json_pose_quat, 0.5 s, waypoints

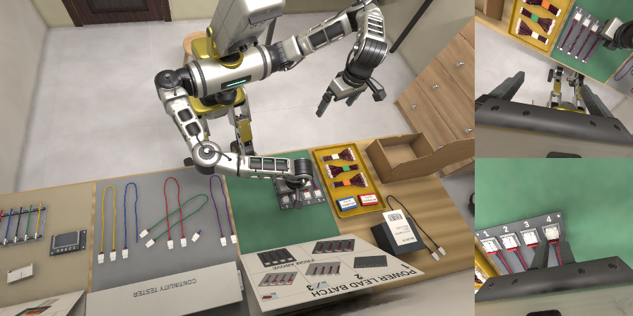R 501 40 34, 1 0 -100, -23 -97 0, 21. L 368 226 305, 0 0 -100, 0 -100 0, 110. Base. Camera 685 -325 914, -39 26 -88, 43 90 8
{"right": {"position": [0.501, 0.040, 0.034], "rotation": [0.000, -0.993, 0.114, -0.006], "gripper": 0.021}, "left": {"position": [0.368, 0.226, 0.305], "rotation": [0.000, 1.000, 0.000, 0.000], "gripper": 0.110}, "base": [0.000, 0.000, 0.000]}

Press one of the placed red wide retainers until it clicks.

{"right": {"position": [0.501, 0.040, 0.039], "rotation": [0.000, -0.994, 0.113, -0.002], "gripper": 0.034}, "left": {"position": [0.367, 0.226, 0.305]}}
